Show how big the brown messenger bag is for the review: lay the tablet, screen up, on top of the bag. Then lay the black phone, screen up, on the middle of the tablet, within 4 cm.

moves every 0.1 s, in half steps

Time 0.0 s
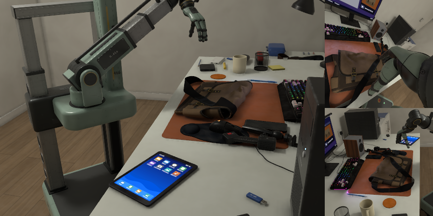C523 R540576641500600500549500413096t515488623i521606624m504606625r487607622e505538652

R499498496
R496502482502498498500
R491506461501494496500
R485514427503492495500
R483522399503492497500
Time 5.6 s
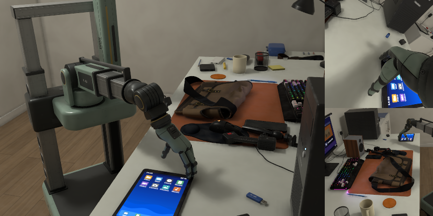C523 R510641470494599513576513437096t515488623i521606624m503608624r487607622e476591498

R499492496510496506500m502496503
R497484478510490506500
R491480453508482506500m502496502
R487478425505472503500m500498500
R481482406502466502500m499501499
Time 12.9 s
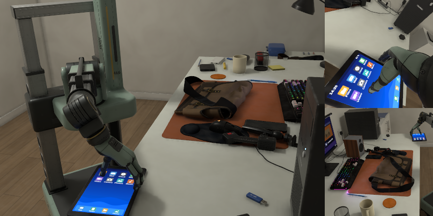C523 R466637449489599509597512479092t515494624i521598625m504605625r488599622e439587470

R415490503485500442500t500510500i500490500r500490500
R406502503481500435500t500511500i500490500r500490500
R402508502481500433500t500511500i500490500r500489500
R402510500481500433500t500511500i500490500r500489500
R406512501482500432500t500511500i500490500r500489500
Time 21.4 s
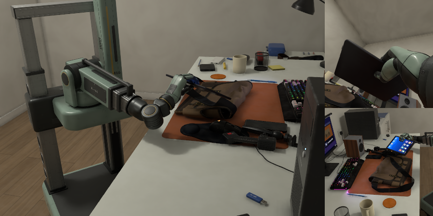C523 R529606561572521566514402516002t516535623i522552625m503552625r487553621e471618536

R585484612495472505500i498480489r501497499
R585484612495472505500
R585484612495472505500
R585484612495472505500i499478488
R586484614495474505500
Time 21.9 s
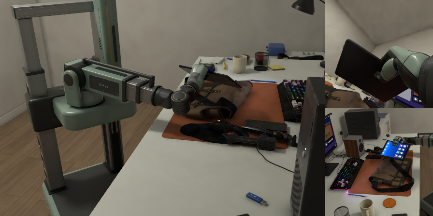C523 R546604585555528579514404524002t515535622i520552625m503552625r488553621e493614548

R585486612495474505500
R582496606495476505500
R575508596493478506500
R558530575491482506500
R541548554489488507500
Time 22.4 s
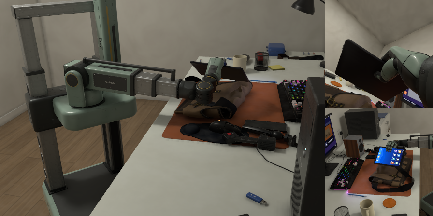C523 R560605605541534584514406531002t515535622i520552625m503552625r488553621e515612560

R526562531489494507500
R514566515489498505500
R508556506
R502538502494500501500
R500520500
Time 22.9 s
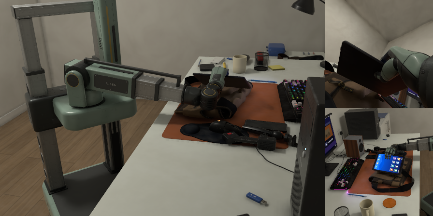C523 R564619610538541583516409538002t515535623i520551625m503552625r488553621e520619563

hold
Ri499480490r500497499
R500496498500500502500
hold
hold
hold
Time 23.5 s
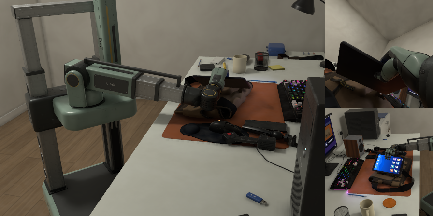C523 R564620610537542583517409539002t514534623i520551625m503552625r487553622e520619563

hold
hold
R497494495
hold
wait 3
R500508498495500503500t501515495i500490495m501495497r500498499
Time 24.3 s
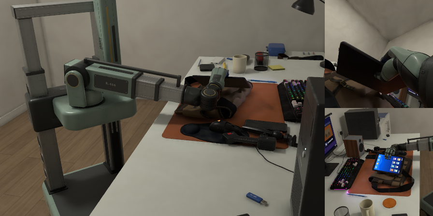C523 R564619610537542583517409539002t514534623i520551625m503552625r487553622e520619563

R500520498487500507500t500501500i500499500m500499500r500499500
R500528498481500508500t500499500i500501500m500501500r500501500
R498530498479500509500
R498528498479500509500t501502499i500503500m500502500r500501500
R497526497477500509500m500502500r500502500
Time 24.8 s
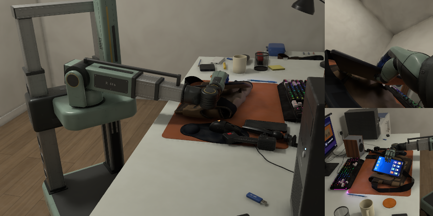C523 R564626610534555576522417550010t514528624i520552625m504554625r487555622e520618563

R497522495477500509500t501500499i500506500m500505500r500505500
R497520495479500509500t501496499i500512500m500512500r500511500
R497518495479500509500t501492500i500515501m500513500r500511500
R497514495479500509500t501488500i500515501m500514500r501509500
R496510493480502511500t501486500i500513500m500512500r500510500
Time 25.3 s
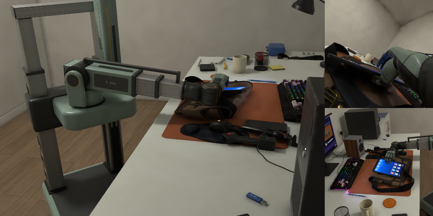C523 R563631609530568567528427562039t515516624i520571625m503570625r488568622e520615563

R496508493479502509500t501485499i501511500m500512500r500511500
R496506493479500509500t501485499i501511500m500511500r500512500
R496504493479500509500t500486499i500511500m501511500r500513500
R496502491479500509500t501487499i500511500m501511500r500513500
R495502489479500509500t500489499i500511500m500511500r500512500
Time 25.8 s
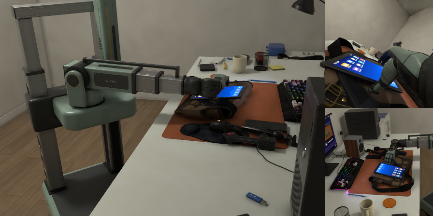C523 R562633607525579556533439572082t516492622i521589625m504589625r487589622e520609564

R495502487479500509500t499497501i500510500m500510500r500511499
R494502485479500509500i500508500m500508500r500509499
R492502483479500509500t499503502i500505500m500505500
R492500483479500509500t500503501
R492500483481500508500t500503501
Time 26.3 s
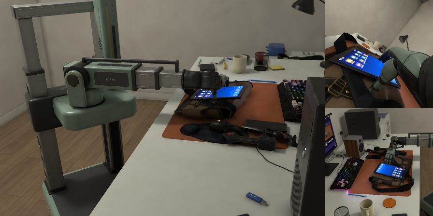C523 R561634604520587544536451580091t515493624i521599625m504599625r487599621e520603565

R492500483481500508500t500503501
R492500483483500508500
R492498483483500508500
R494498485483500508500t500499499
R495496489483500508500
